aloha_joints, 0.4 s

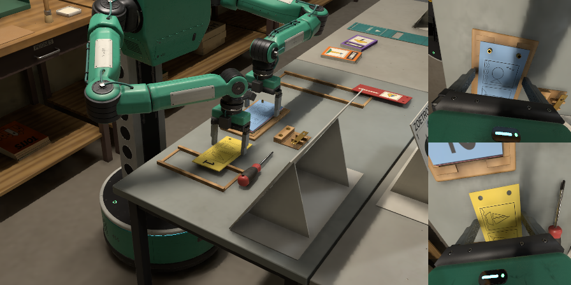R joints 71 42 -80 106 -107 95 -39, 561 -202 18, 1 -8 -100, 98 19 -1, 94. L joints 77 25 -87 109 77 -92 1, 499 35 34, 1 0 -100, 99 13 1, 107. Torso joints 579. Base. Camera 1470 -1242 897, -58 62 -53, 73 68 0
[1.344, 0.436, -1.512, 1.904, 1.352, -1.602, 0.016, 0.97, 1.248, 0.731, -1.393, 1.844, -1.860, 1.663, -0.673, 0.86, 0.579, 0.000, 0.000, 0.000]

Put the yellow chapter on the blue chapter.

[1.363, 0.436, -1.498, 1.911, 1.374, -1.621, 0.021, 0.97, 1.265, 0.733, -1.382, 1.852, -1.841, 1.684, -0.669, 0.81, 0.579, 0.000, 0.000, 0.000]
